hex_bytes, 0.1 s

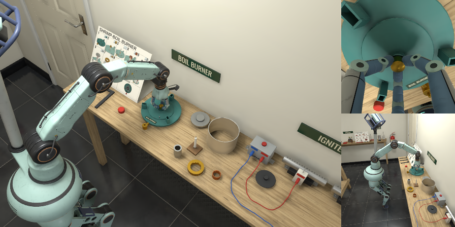R -53 1275 1131, 0 100 -1, -24 -1 -97, 17, tips 0 -17 146, 14 8 146, -15 8 146. Base. Camera 1330, 0 76 64, 100 0 0

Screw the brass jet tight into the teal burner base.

80080080080A80FA29FB8800800800800800800800800800800800800
